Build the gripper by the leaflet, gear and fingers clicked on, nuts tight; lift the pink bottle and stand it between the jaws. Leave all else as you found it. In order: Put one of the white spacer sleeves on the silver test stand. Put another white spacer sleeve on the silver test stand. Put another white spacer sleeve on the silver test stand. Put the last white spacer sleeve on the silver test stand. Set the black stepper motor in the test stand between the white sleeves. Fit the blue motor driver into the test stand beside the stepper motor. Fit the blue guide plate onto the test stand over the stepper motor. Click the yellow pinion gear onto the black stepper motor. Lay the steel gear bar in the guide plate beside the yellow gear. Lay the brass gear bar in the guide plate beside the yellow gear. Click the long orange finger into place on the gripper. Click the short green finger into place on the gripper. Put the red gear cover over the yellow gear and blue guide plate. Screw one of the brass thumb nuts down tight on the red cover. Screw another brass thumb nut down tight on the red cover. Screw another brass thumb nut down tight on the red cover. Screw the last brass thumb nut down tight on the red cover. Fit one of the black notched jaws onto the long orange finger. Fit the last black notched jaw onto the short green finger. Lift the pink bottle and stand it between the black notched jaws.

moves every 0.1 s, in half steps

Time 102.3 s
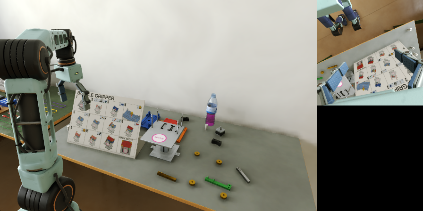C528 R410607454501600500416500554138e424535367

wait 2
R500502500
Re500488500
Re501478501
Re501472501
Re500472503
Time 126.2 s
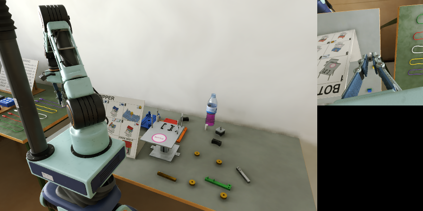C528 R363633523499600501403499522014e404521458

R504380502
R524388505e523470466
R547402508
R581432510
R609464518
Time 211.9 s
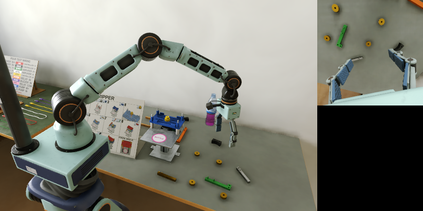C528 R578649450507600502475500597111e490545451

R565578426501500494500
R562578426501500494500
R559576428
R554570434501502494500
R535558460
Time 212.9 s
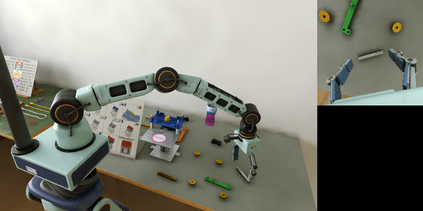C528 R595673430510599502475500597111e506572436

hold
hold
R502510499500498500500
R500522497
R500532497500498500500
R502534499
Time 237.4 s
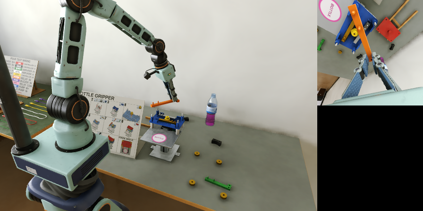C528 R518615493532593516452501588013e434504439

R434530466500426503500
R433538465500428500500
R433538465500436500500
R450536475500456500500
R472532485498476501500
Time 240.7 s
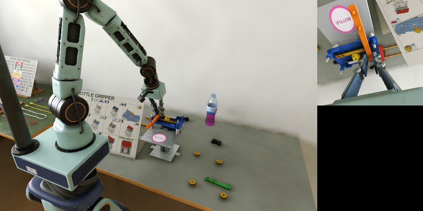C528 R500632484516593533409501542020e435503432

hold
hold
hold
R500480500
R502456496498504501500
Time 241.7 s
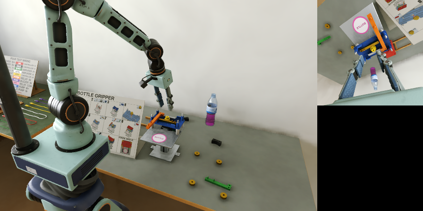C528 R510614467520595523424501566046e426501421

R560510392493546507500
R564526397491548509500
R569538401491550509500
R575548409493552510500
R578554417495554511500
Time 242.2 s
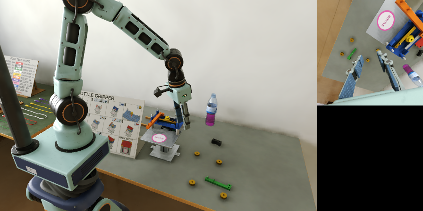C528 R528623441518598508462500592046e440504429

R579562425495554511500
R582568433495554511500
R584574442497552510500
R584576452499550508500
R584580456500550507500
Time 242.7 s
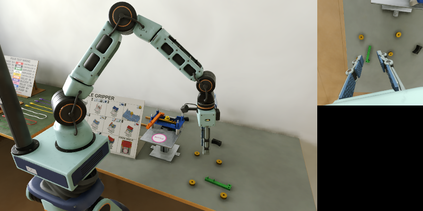C528 R550642424508600499510501599046e470520440

R585582461500548507500
R586584462503544508500
R585584464505540506500
R580580464504534505500
R572572470504528502500
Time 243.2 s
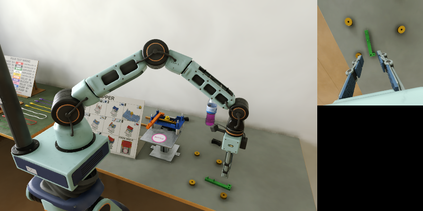C528 R572663414499600499546502589046e497549438

R549562482502518499500
R524550492500508497500
R508526501500502497500
hold
hold
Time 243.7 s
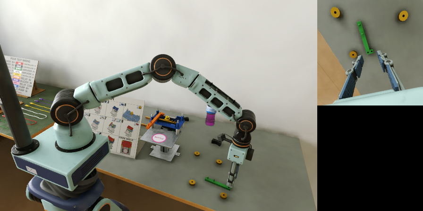C528 R577672412500600499551501586046e503561434

hold
R500500500
hold
R502506499
R502518499
R502530496
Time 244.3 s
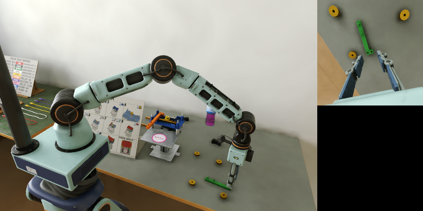C528 R577673412500600499551501586046e503562434

R502536496500498500500
R500536497
R500528500
R500516500
hold
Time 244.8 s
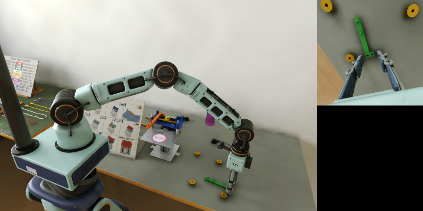C528 R578681412500600499550501586046e505567433

hold
R500500500500500500468
hold
hold
hold
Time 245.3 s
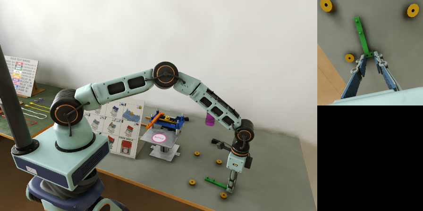C528 R578681412500600499550501586025e505567433

hold
hold
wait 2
R500482503
R497464510500496500500e489474513
R488444528500486500500e480456527
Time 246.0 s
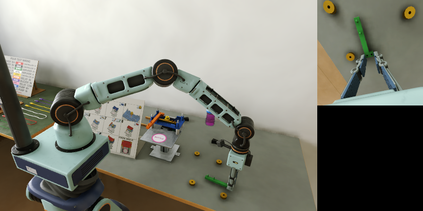C528 R577678412500600499549500587025e504564434

R480434551500474500500
R474422566500464500500
R471418573500458503500
R471416573500452503500
R469414574500448503500
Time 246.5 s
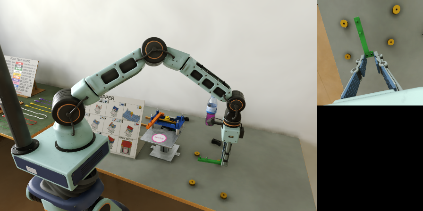C528 R571657429501600499517501599025e494546443

R467416573500444503500
R462418574500442500500
R455422572500442500500
R447424570500442503500
R437430570500440503500
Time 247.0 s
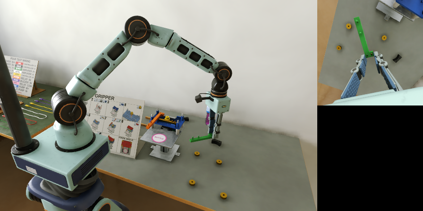C528 R559635449501600499465501594025e479529447

R428438567500440500500
R416448561500444500500
R407458555500446503500
R400472550500450503500
R398482546500454503500
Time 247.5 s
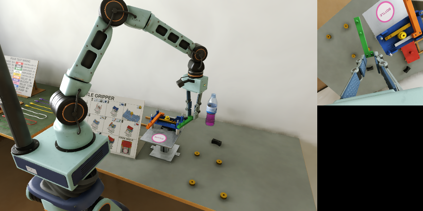C528 R536622465502600499422502563025e458514445

R406500541498460501500
R419516534498468501500
R449530522501480502500
R480534510501492502500
R498524501501498502500
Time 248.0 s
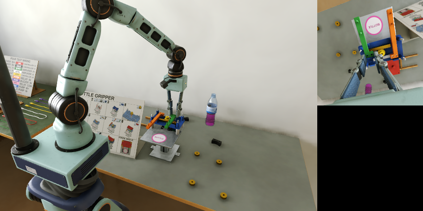C528 R519626472502600499409502542025e450509443

R500510500
hold
hold
hold
R502504499
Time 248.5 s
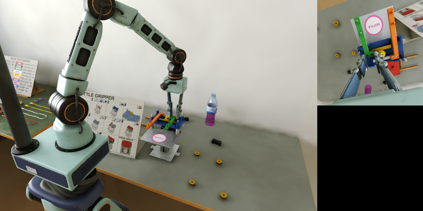C528 R519628472501600500409501542025e450510444

R502508499
R502512499
R500512497
R499512498
R500510500500498500500
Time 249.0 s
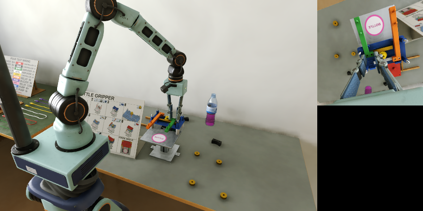C528 R519631472501600500409501541025e451511444

R500510500
R500510500
R500508500
hold
hold
R500508500
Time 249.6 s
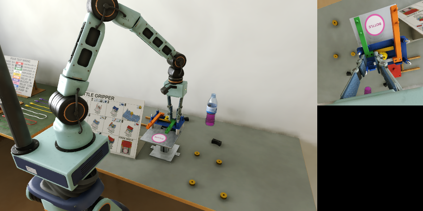C528 R519633472501600500409501541025e452511445

R500514500
R500520500
R500524500
hold
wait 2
R499508498
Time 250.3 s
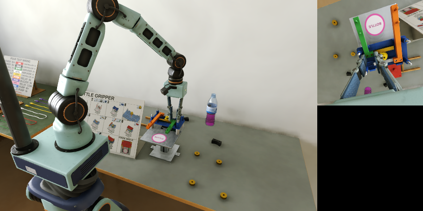C528 R519633472501600500409502541025e453511445

R499498498500500500510
R499496498500500500507
hold
hold
hold
hold
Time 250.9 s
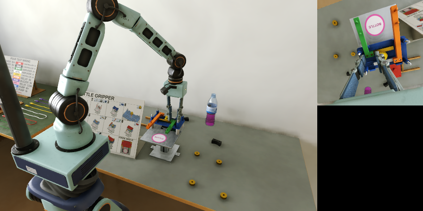C528 R519633472501600500409501541032e452511445

R501482502
R502462506
R510444525
R523440550498502501540
R538468576500502503540
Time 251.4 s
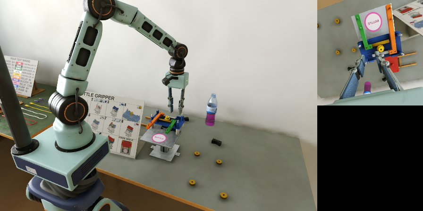C528 R521624475502600500409502541032e450510445

R546506598501500502540e541544564
R539538605500500500540
R523556604500502500540
R504572598502502499540
R490582589502502499532
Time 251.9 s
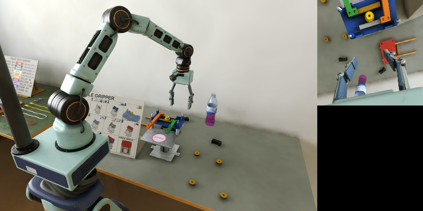C528 R529629501500600499409501542085e461524463

R474588580
R464590573
R459592566502502499500
R455592564
R456588562
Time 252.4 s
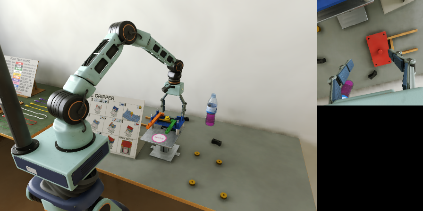C528 R520656523500600499410501544109e463538477

R461580552
R476564532
R488548514
R498524504
hold
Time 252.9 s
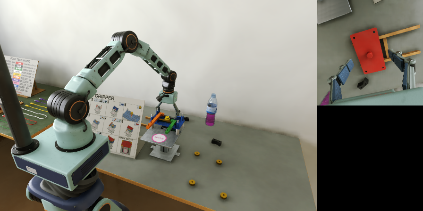C528 R514671531500600499410501543109e463547484

hold
hold
R502512499
R502526496
R500536497
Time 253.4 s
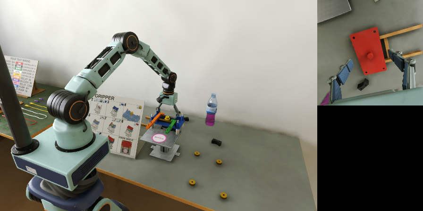C528 R514674531500600500410501543109e464549484

R500540500
R500534500
R502524499
R502512499
hold
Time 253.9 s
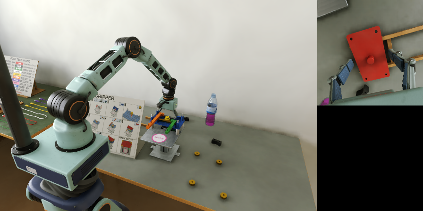C528 R515681531500600500410501543110e466553486

hold
R500500500500500500469
hold
hold
hold
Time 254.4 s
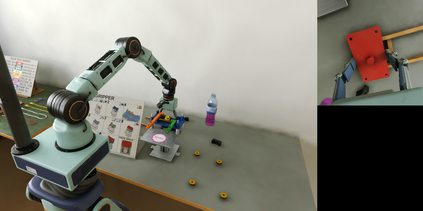C528 R515681531500600500410501543089e466553486

hold
hold
hold
hold
R500484500
R500462500
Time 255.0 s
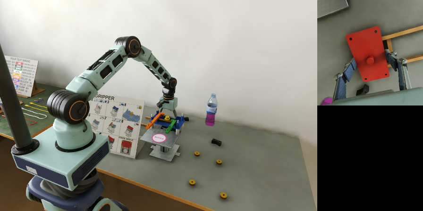C528 R515679530500600500410501543089e465553486

R500434500500510500500
R498414501500522500500
R498398501498534501500
R500388500498544501500
R500388497498550501500
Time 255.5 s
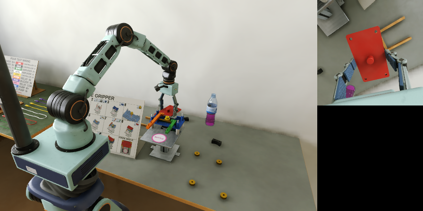C528 R515653530501600500426501568089e459540481

R500388490498556501500
R498392477500560500500
R498396462500562500500e460450472
R496410439498562501500
R494430420498562501500
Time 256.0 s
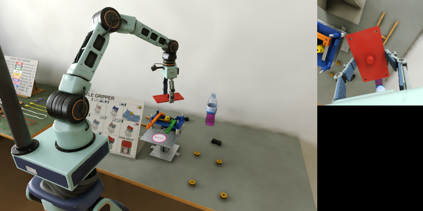C528 R514626520501600500475500597089e448525473

R493458401498562501500
R492482393498560501500
R492500390498556501500
R491508388498552501500
R493510394498544501500
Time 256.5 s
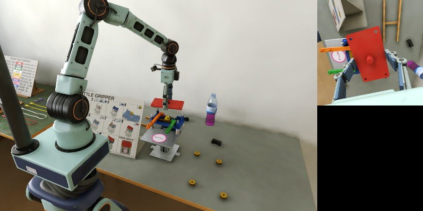C528 R511624490500600501528499596089e441513459

R493510409497534500500
R496514439496520501500
R498518470497510500500
R500514490
R500506497
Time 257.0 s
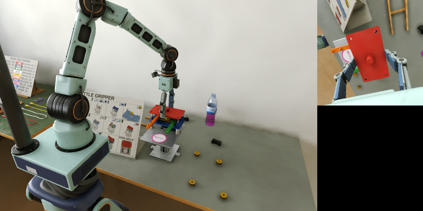C528 R511627479500600499541500591089e440511454

hold
hold
hold
R500502500
R503508500
R503510500
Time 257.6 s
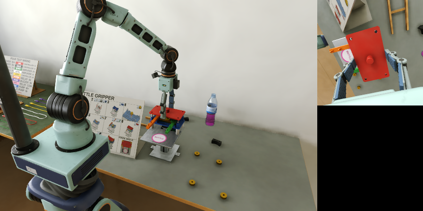C528 R511628479500600499541500591089e440511455

R501510502
R500510500
R500510500
R500510500
R500510500
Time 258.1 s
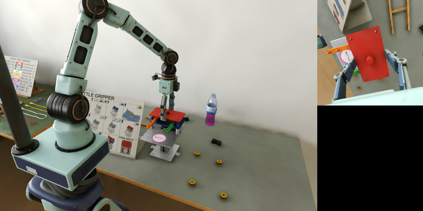C528 R511631479500600499541500591089e442512456

R500508500
R500508500
R500510500500502500500
R500510500
R500506500
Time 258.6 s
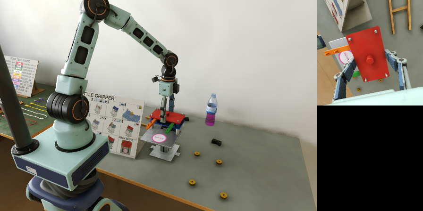C528 R511633479500600500541500591089e442513457

hold
hold
R500502500500500500511
hold
R500500500
hold
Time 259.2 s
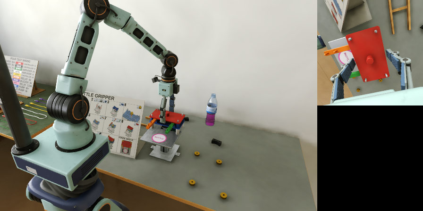C528 R511634479501600500541500591100e442513457

hold
hold
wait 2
R500482500
R506464501500496500460
R524446502500486500460
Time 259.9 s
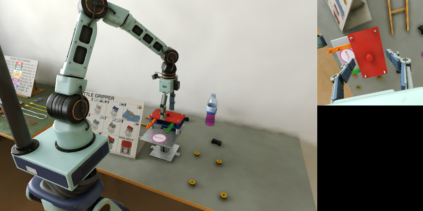C528 R511630479501600500540500592099e441512455

R548442502500476500460
R581464503498466501460
R604494504498458501467
R613524503501452502500
R609540493503448500500
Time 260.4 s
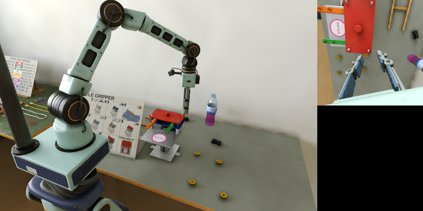C528 R536625480499600499503501600046e456519459

R601554479502446499500
R592564471500444497500
R582574460502444496500
R571578451503444498500
R561582444502444499500
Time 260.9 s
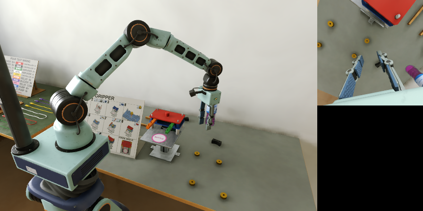C528 R559643470499600499452500588046e479535457

R556586440500446497500
R551586441500452497500e556554472
R550584439502456499500e554560469
R547580442502462499500
R540574449500470497500
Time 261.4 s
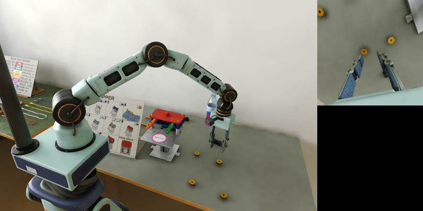C528 R572665454499600499421499561046e495552448

R525558470500482497500
R511544487
R502524496
hold
hold
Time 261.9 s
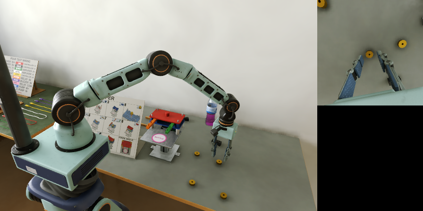C528 R574673451500600500418500557046e499559445

hold
R502518499500496500500
R502534496500494500500
R502540496500496500500
R502530499
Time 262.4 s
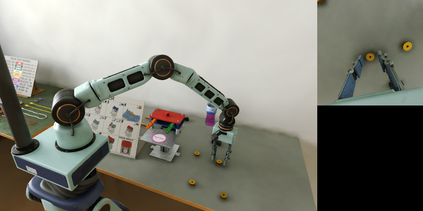C528 R575680450500600500416500554046e501562445

R500518500
hold
hold
R500500500500500500469
hold
hold
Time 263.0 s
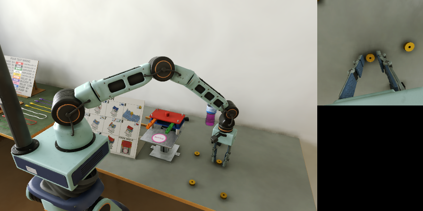C528 R575681450500600500416500554036e501564445

hold
hold
hold
hold
hold
R498480504500498500500
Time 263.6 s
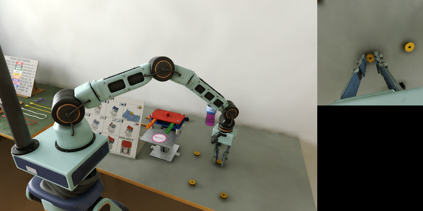C528 R575681450500600500416500554024e501564445

R493460515500494500500
R485440541500484500500
R475430565500472500500
R469422579498462501500
R465418585498456501500
